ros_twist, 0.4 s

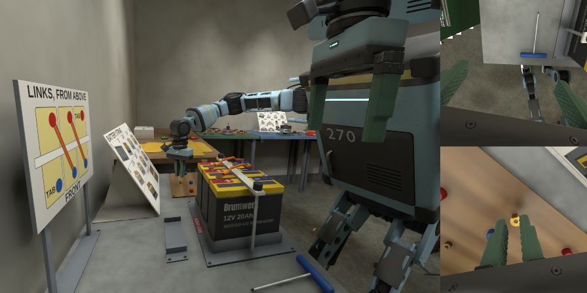R 510 -505 48, -1 0 -100, 66 -75 0, 16. L 470 176 334, -1 0 -100, -34 -94 0, 110. Base. Camera 751 364 352, -44 -88 -19, -90 44 5

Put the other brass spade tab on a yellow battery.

right_twist: {linear: {x: 0.000, y: -0.001, z: -0.072}, angular: {x: 0.00, y: 0.00, z: -0.11}}
right_gripper: {position: 0.016}
left_twist: {linear: {x: 0.000, y: 0.000, z: 0.000}, angular: {x: 0.00, y: 0.00, z: 0.00}}
left_gripper: {position: 0.110}
cmd_vel: {linear: {x: 0.000, y: 0.000}, angular: {z: 0.000}}
